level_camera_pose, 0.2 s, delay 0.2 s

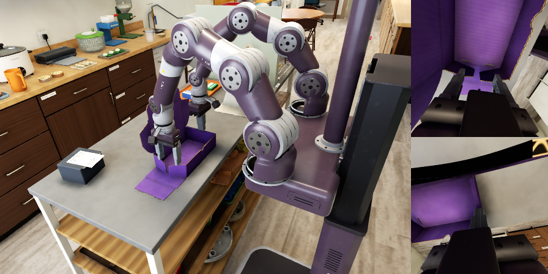R -43 590 1015, 1 100 0, 51 0 86, 0. L -160 599 812, 0 100 -1, 87 -1 -50, 66. Base. Camera 673, -2 53 85, 100 5 0
R489648504501600500551500586000 L460650453500600499587499450066 B500500500

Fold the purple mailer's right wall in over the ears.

R489651504501600500552500586000 L461652453501600500587499450067
